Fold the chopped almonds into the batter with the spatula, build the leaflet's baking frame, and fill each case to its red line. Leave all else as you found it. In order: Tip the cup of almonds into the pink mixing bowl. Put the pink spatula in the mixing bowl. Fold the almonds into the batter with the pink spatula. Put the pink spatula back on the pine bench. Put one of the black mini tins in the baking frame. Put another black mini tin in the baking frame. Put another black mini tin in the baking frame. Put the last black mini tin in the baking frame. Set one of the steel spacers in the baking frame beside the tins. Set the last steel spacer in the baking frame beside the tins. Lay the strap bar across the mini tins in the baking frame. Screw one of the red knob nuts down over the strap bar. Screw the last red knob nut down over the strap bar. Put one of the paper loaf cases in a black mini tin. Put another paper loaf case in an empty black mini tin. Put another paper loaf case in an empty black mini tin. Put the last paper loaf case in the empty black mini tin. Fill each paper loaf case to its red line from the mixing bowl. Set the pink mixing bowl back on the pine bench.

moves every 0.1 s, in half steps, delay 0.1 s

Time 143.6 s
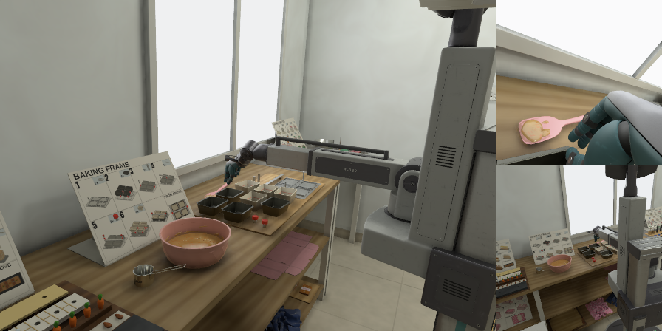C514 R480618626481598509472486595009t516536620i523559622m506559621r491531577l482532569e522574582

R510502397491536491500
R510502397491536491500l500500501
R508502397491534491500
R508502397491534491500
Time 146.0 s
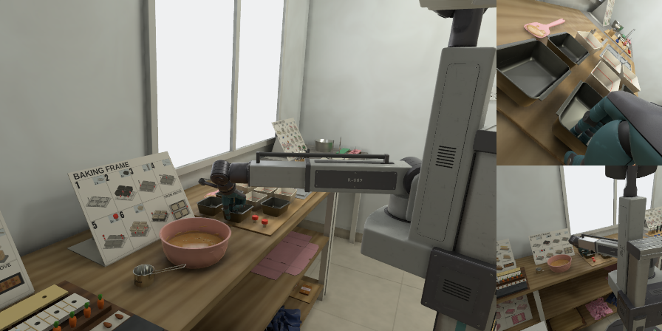C514 R486632563500600499543501590016t515532622i524563623m506563623r491531578l482532571e502580535

Rt500505500i500496499m500497500
Rt500506500i500494499m500495500
Rt500506500i500496499
Rt500505500m500495500
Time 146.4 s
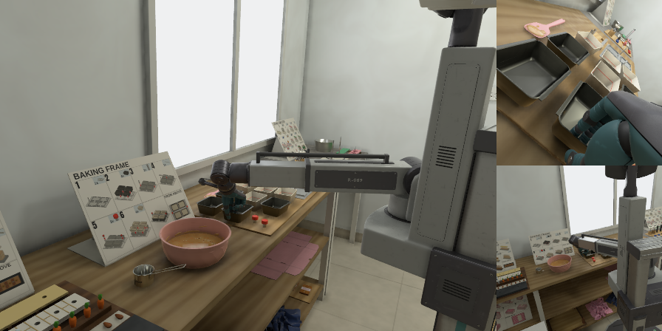C514 R486632563500600499543501590010t515536622i524560622m506560623r491531578l482532571e502580535

Rt500505500i500498499m500495500
Rt500505500i500496499m500495500
Rt500500499m500500499
Rt500500499i500502500m500501499
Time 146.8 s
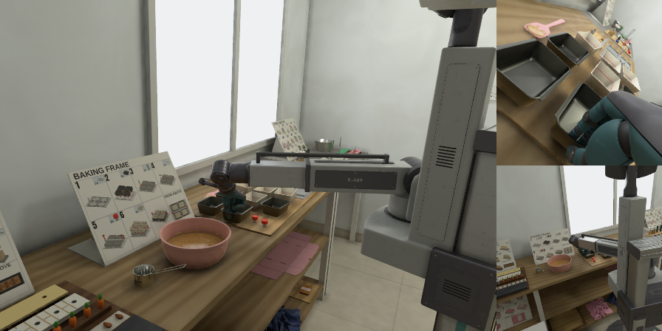C514 R486631563500600499543501590001t515540623i524557621m506556623r491531578l482532571e502580535

Rt500506497i500506501m500496498r500500499l501500500
Rt501513496i499502501m499493498r500499496l501500497
Rt502518493i499497500m499490497l502499496
Rm499490496r500499496
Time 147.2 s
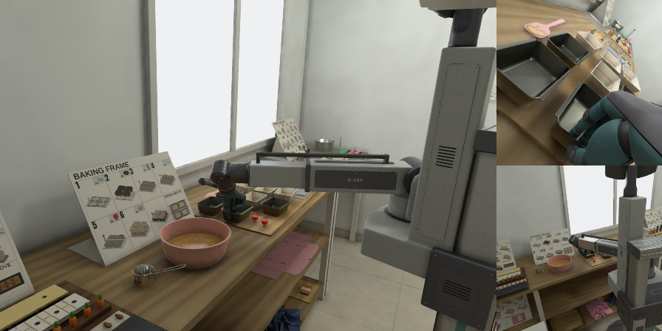C514 R486632563500600499543501590002t515541622i524560622m507556623r491531578l482532570e502580535

R501488502i499495499m499489495r500499496l502499496
R500468504t501515493m499489495r500499496l501499496
R500444504502502499500r500499496l501499496
R501422502r500499496l501499496
